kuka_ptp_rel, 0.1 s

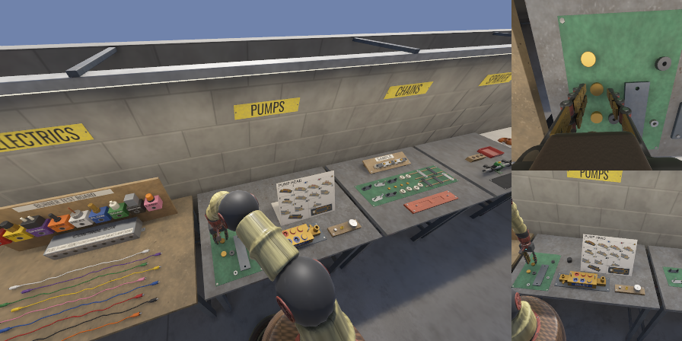R joints -42 44 34 70 -1 32 22, 507 435 51, 0 0 -100, 35 -94 0, 44. Torso joints 415. Base. Camera 61 204 1057, 72 4 -69, 7 -100 0

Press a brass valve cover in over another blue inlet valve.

PTP_REL {A1 0.07, A2 0.93, A3 0.01, A4 -0.61, A5 0.02, A6 -0.32, A7 -0.08}
